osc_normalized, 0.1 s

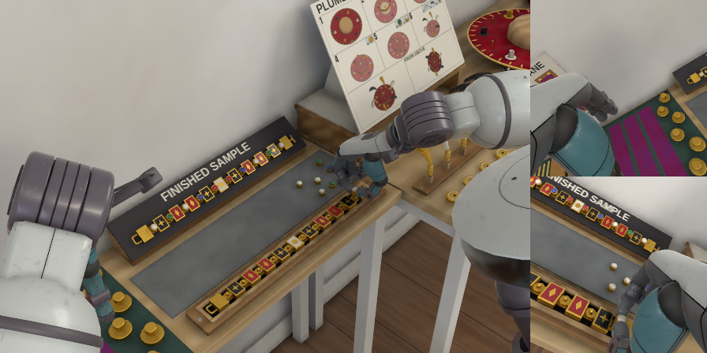R 637 -296 814, 1 11 -99, 100 -5 0, 0, tips 24 42 133, 27 71 135, 9 55 79. L 641 322 1079, 0 0 -100, -100 0 0, 119, tips 22 14 152, 30 -130 154, 6 -130 154. Base. Camera 72 514 1689, 55 -53 -64, -73 -69 -5

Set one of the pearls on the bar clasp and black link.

[0.000, 0.000, 0.000, 0.000, 0.000, 0.000, 1.00, 0.000, 0.000, 0.000, 0.000, 0.000, 0.000, 0.000, 0.000, 0.006, 0.000, 0.000, 0.000, 0.000, 0.000, 0.000, -1.00, 0.000, 0.000, 0.000, 0.000, 0.000, 0.000, 0.000, 0.000, 0.000, 0.000, 0.000, 0.000]
